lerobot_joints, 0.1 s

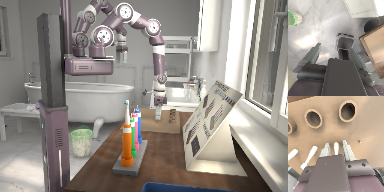R joints 15 42 57 74 1 7 27, 372 -270 25, -1 0 -100, -68 -74 0, 43. L joints 14 23 6 110 0 41 -14, 424 282 318, 0 0 -100, 0 -100 0, 94. Torso joints 831. Base. Camera -372 -1203 370, 56 81 -19, 83 -56 3
{"right_j1.pos": 14.7, "right_j2.pos": 41.7, "right_j3.pos": 57.3, "right_j4.pos": 74.3, "right_j5.pos": 1.2, "right_j6.pos": 7.3, "right_j7.pos": 26.7, "right_grip.pos": 46, "left_j1.pos": 14.5, "left_j2.pos": 23.1, "left_j3.pos": 6.0, "left_j4.pos": 109.6, "left_j5.pos": 0.0, "left_j6.pos": 41.4, "left_j7.pos": -14.5, "left_grip.pos": 100, "t1.pos": 831.1, "forward.pos": 0.0, "left.pos": 0.0, "turn_left.pos": 0.0}

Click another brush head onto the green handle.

{"right_j1.pos": 14.7, "right_j2.pos": 41.7, "right_j3.pos": 57.2, "right_j4.pos": 74.3, "right_j5.pos": 1.0, "right_j6.pos": 7.3, "right_j7.pos": 26.9, "right_grip.pos": 3, "left_j1.pos": 14.5, "left_j2.pos": 23.1, "left_j3.pos": 5.9, "left_j4.pos": 109.6, "left_j5.pos": 0.0, "left_j6.pos": 41.4, "left_j7.pos": -14.5, "left_grip.pos": 100, "t1.pos": 831.1, "forward.pos": 0.0, "left.pos": 0.0, "turn_left.pos": 0.0}
